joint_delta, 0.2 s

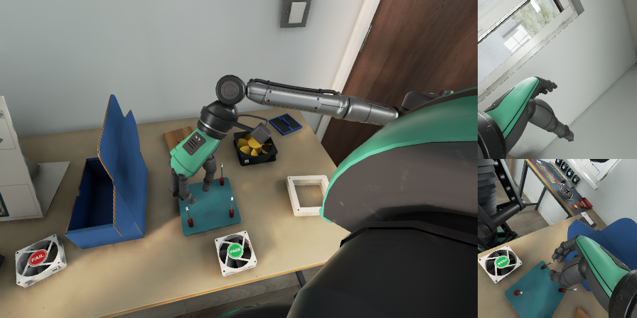R joints 36 67 -43 119 101 -70 -51, 349 -168 147, -6 2 -100, 0 100 2, 23, tips 15 28 124, 24 66 126, 7 66 125, -10 40 66, -21 39 59. L joints 71 17 20 127 -6 -87 68, 405 438 742, 99 -7 15, -3 -96 -27, 96, tips 15 12 123, 21 -106 124, 4 -106 125, -13 -107 122, -28 -104 102. Torso joints 313. Base. Head -39 46. Camera 87 -49 567, 50 -44 -75, -63 -78 4

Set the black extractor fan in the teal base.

R500500500502499500502501t500500500i500501499m500499500l500500499 L500500501500500500500500 B505499445
